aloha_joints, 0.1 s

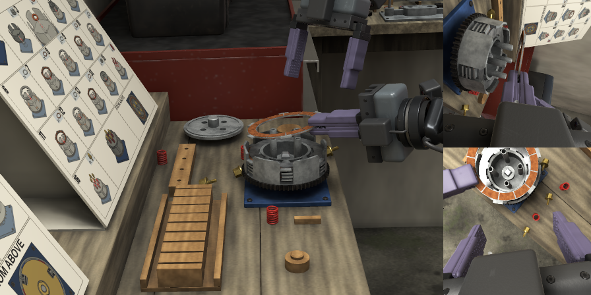R joints -13 -6 3 103 -45 -74 -10, 384 -128 151, 22 26 -94, 77 -64 0, 94. L joints -19 -9 -9 69 -22 20 65, 392 -23 113, 85 -49 -18, 16 -9 98, 2. Torso joints 786. Base. Camera 472 873 468, 6 -92 -40, -100 -5 -5
[-0.325, -0.166, -0.161, 1.212, -0.392, 0.348, 1.135, 0.02, -0.223, -0.104, 0.058, 1.802, -0.779, -1.291, -0.181, 1.00, 0.786, 0.000, 0.000, 0.000]

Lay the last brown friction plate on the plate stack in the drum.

[-0.296, -0.162, -0.160, 1.151, -0.393, 0.383, 1.130, 0.00, -0.223, -0.104, 0.057, 1.803, -0.779, -1.290, -0.181, 1.00, 0.786, 0.000, 0.000, 0.000]
